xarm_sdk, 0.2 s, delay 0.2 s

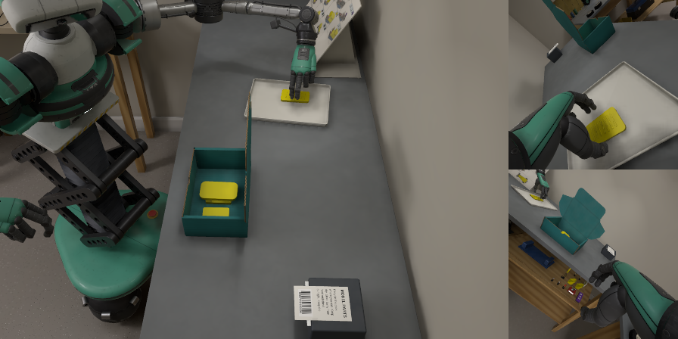R 362 -424 167, 20 15 -97, 80 54 25, 48, tips 15 15 124, 24 78 125, 6 78 125, -10 40 66, -22 39 59. L 566 433 43, 0 0 -100, -33 94 0, 67, tips 16 -6 124, 24 -87 125, 7 -88 125, -10 -40 66, -21 -39 60. Base. Camera 1050 -688 973, -34 59 -73, 87 49 -1
right.set_servo_cartesian([361.8, -423.9, 166.7, 165.6, -0.8, 124.3])
right.set_gripper_position(425)
right.move_thumb(15.3, 14.8, 124.3)
right.move_index(23.9, 77.8, 125.1)
right.move_middle(6.1, 78.0, 125.5)
right.move_ring(-9.8, 40.2, 66.3)
right.move_little(-21.6, 39.5, 59.3)
left.set_servo_cartesian([565.7, 433.3, 43.4, 179.8, 0.0, -160.5])
left.set_gripper_position(590)
left.move_thumb(15.5, -5.9, 124.5)
left.move_index(24.2, -87.3, 125.2)
left.move_middle(6.6, -87.6, 124.9)
left.move_ring(-9.9, -40.4, 65.9)
left.move_little(-21.0, -38.8, 59.8)
base.move(0.0, 0.0, 0.0)

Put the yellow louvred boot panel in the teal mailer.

right.set_servo_cartesian([361.5, -423.7, 166.9, 165.6, -0.8, 124.3])
right.set_gripper_position(429)
right.move_thumb(15.3, 14.9, 124.3)
right.move_middle(6.3, 77.5, 125.3)
right.move_ring(-9.9, 40.2, 66.2)
right.move_little(-21.1, 39.2, 59.3)
left.set_servo_cartesian([561.9, 433.1, 23.3, 179.8, 0.0, -156.3])
left.set_gripper_position(588)
left.move_thumb(15.3, -5.9, 124.5)
left.move_index(24.2, -87.5, 125.2)
left.move_middle(6.5, -87.8, 124.9)
left.move_ring(-9.9, -40.5, 65.8)
left.move_little(-20.7, -38.7, 59.8)
base.move(0.1, 0.1, 0.0)
